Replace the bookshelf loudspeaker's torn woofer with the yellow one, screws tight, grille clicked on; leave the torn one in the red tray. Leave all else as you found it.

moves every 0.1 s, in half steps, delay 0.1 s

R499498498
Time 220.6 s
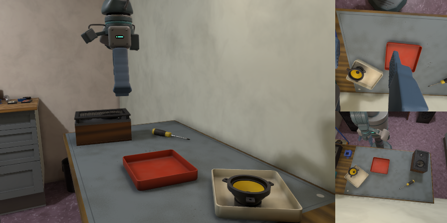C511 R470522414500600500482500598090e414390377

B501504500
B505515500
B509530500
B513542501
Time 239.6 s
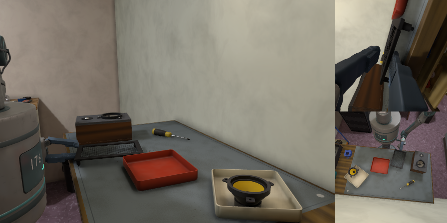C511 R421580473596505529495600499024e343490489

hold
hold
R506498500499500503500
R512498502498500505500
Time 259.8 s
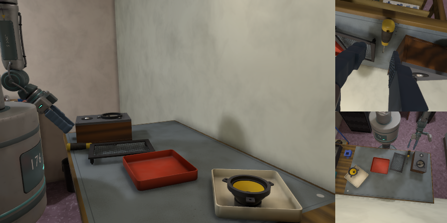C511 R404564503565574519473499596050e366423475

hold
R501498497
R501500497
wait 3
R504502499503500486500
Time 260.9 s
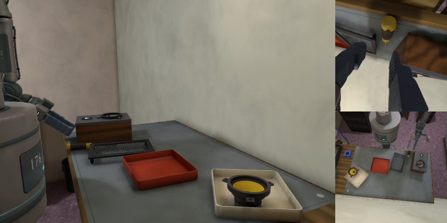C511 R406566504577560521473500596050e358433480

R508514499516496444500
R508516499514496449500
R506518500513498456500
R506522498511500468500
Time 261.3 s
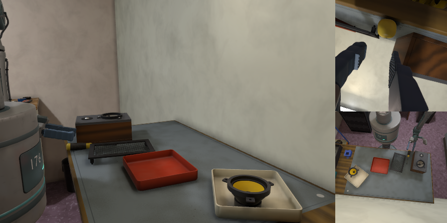C511 R408570504594520528471500596050e346459487

R506528498506498478500
R507528495502498488500
R507528495
R505522496
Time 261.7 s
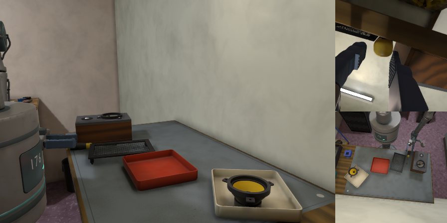C511 R409576504596506529471501596050e344477489

R502518495
R502512495
R500506496
hold
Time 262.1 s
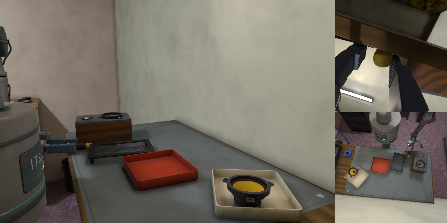C511 R409580503596506529471501596050e344482489

R501498497502500499500
hold
R501498497500500500500
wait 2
R500498500500500500460
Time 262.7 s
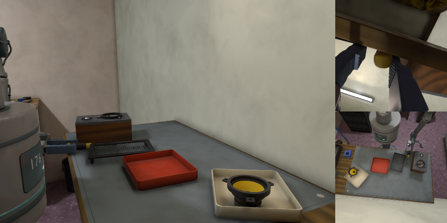C511 R409580503596505529471500596050e344483489

R500498500500500500460
R501498497500500500460
R501498497500500500460
R501498497500500500469
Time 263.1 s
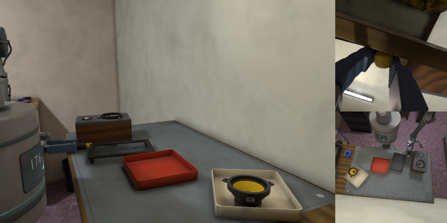C511 R409580503596505529471501596030e344483489

hold
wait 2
R499492498
R499484498
R500472500
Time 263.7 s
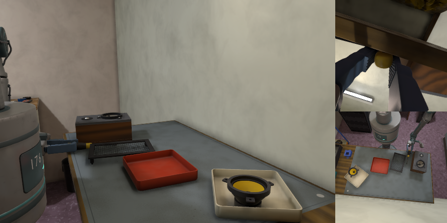C511 R409580503596505529471501596030e344482489

R502458499
R502448499
R499444498
R499448498
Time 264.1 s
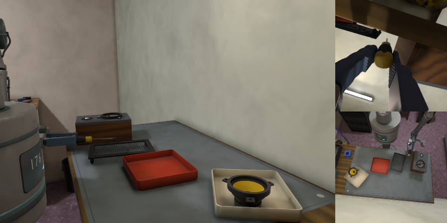C511 R409572503595506529471501596030e344474489

R499458498
R502470499
hold
hold
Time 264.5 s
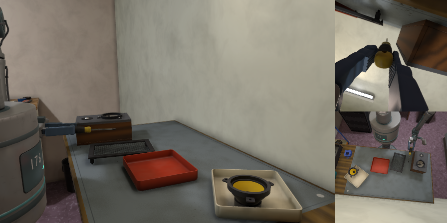C511 R409563503596506529471501596030e345465488

R499498498
hold
R502486499505498507500
R504464505510494520500
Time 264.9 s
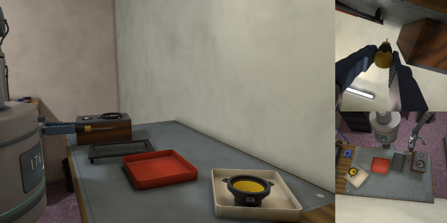C511 R409563503596505529471501596030e345465488

R506442509514492531500
R509428512520492539500
R510420513527494545500
R509416516531494550500
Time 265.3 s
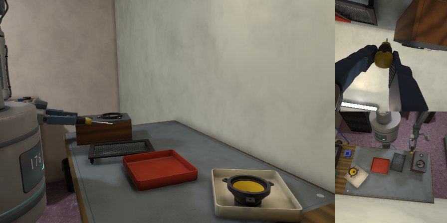C511 R410554505592519535467487594029e350443483

R509418516531496550500
R509428516531500550500
R509440518531502552500
R507450519530502553500
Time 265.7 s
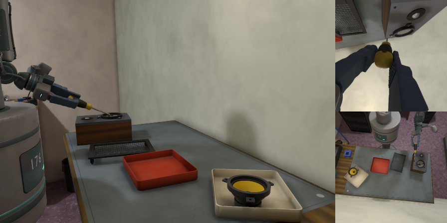C511 R412537508578543545475455586029e366412466

R509456518528504554500
R510458520525506557500
R511460522523508558500
R509462522520512557500
